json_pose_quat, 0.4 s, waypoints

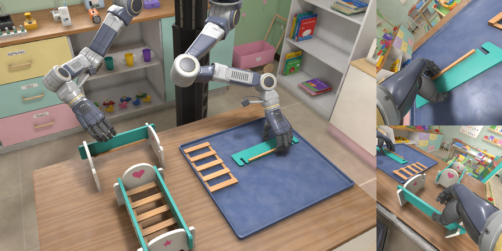R 577 -43 910, -24 26 -93, 51 85 11, 34, tips 15 22 124, 21 72 126, 4 71 125, -13 71 122, -27 74 109. L 322 497 800, 3 1 -100, -67 -74 -3, 55, tips 16 -9 124, 21 -79 125, 4 -80 125, -12 -79 122, -27 -77 109. Base. Camera 1225 517 1609, -71 -29 -64, -37 93 -1
{"right": {"position": [0.577, -0.043, 0.910], "rotation": [0.152, -0.251, -0.951, -0.097], "gripper": 0.034, "thumb": [0.015, 0.022, 0.124], "index": [0.021, 0.072, 0.126], "middle": [0.004, 0.071, 0.125], "ring": [-0.013, 0.071, 0.122], "little": [-0.027, 0.074, 0.109]}, "left": {"position": [0.322, 0.497, 0.800], "rotation": [0.012, -0.933, 0.358, -0.013], "gripper": 0.055, "thumb": [0.016, -0.009, 0.124], "index": [0.021, -0.079, 0.125], "middle": [0.004, -0.080, 0.125], "ring": [-0.012, -0.079, 0.122], "little": [-0.027, -0.077, 0.109]}, "base": [0.000, 0.000, 0.000]}

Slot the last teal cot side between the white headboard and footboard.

{"right": {"position": [0.577, -0.042, 0.910], "rotation": [0.153, -0.255, -0.950, -0.093], "gripper": 0.035, "middle": [0.004, 0.072, 0.125], "ring": [-0.013, 0.072, 0.122], "little": [-0.028, 0.074, 0.109]}, "left": {"position": [0.320, 0.503, 0.808], "rotation": [0.025, -0.931, 0.363, 0.007], "gripper": 0.041, "thumb": [0.016, -0.029, 0.122], "index": [0.021, -0.072, 0.125], "middle": [0.004, -0.077, 0.124], "ring": [-0.012, -0.078, 0.122]}}
